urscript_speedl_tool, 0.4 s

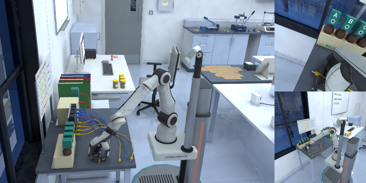R -196 1110 1425, 10 97 -24, -100 10 -2, 0, tips 25 52 154, 26 79 156, 9 62 103, -14 57 91, -30 56 82. Base. Camera 1109, 2 40 92, 100 -4 0

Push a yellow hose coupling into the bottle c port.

speedl(in_tool([0.008, -0.003, -0.038, -0.01, 0.00, 0.02]), a=5)
rq_move(255)
set_thumb([0.002, 0.016, -0.007])
set_index([0.003, -0.013, -0.006])
set_middle([0.000, 0.000, -0.013])
set_ring([0.000, 0.001, -0.013])
set_little([0.001, 0.003, -0.008])
set_base([0.000, 0.000, 0.000])
